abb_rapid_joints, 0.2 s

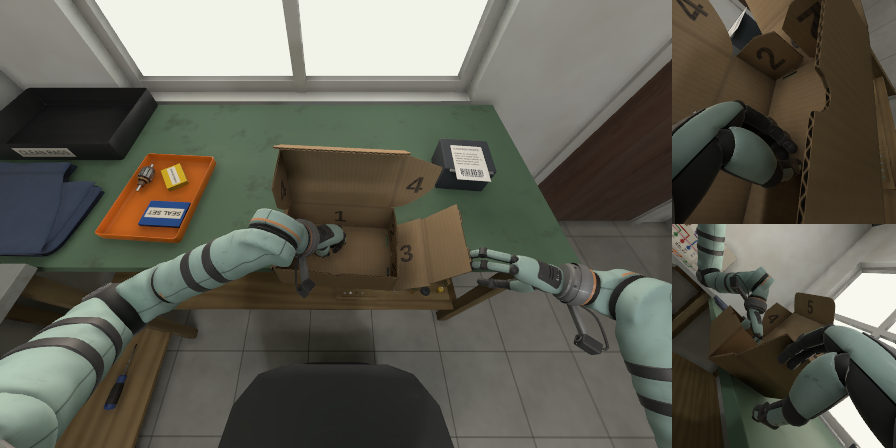R joints -11 39 19 123 139 -78 -48, 346 -256 836, 27 62 -73, 29 67 68, 52, tips 12 8 104, 18 71 105, 3 74 105. L joints 45 32 -47 125 59 -95 50, 419 12 775, 7 3 -100, -62 79 -2, 7, tips 13 -31 103, 18 -50 105, 4 -52 105. Torso joints 164. Base. Head 0 45. Camera 187 -2 1263, 53 0 -85, 0 -100 0
T_ROB_R: MoveAbsJ [-10.9,38.8,19.4,123.1,139.2,-77.7,-48.4], vmax, fine, tool0;
T_ROB_R: g_MoveTo 51.7;
T_ROB_R: Set_thumb [12.5,8.1,104.4];
T_ROB_R: Set_index [17.9,70.8,105.3];
T_ROB_R: Set_middle [3.4,73.9,104.5];
T_ROB_L: MoveAbsJ [45.3,32.1,-47.4,124.5,58.8,-94.7,50.2], vmax, fine, tool0;
T_ROB_L: g_MoveTo 7.0;
T_ROB_L: Set_thumb [12.6,-31.2,103.3];
T_ROB_L: Set_index [17.6,-49.6,104.5];
T_ROB_L: Set_middle [3.7,-52.0,105.3];
Set_torso [164.4];
Set_base [0.0,0.0,0.0];
Set_head [0.0,45.1];

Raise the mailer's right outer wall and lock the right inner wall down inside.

T_ROB_R: MoveAbsJ [-2.5,45.1,14.8,124.2,138.2,-77.4,-43.1], vmax, fine, tool0;
T_ROB_R: g_MoveTo 60.2;
T_ROB_R: Set_thumb [12.5,4.2,104.4];
T_ROB_R: Set_index [17.9,74.8,105.3];
T_ROB_R: Set_middle [3.4,80.2,104.5];
T_ROB_L: MoveAbsJ [44.8,32.3,-47.6,124.2,58.4,-94.2,49.6], vmax, fine, tool0;
T_ROB_L: g_MoveTo 11.3;
T_ROB_L: Set_thumb [12.8,-28.2,104.3];
T_ROB_L: Set_index [17.8,-51.2,105.3];
T_ROB_L: Set_middle [3.7,-51.7,105.3];
Set_base [-0.2,0.0,0.0];
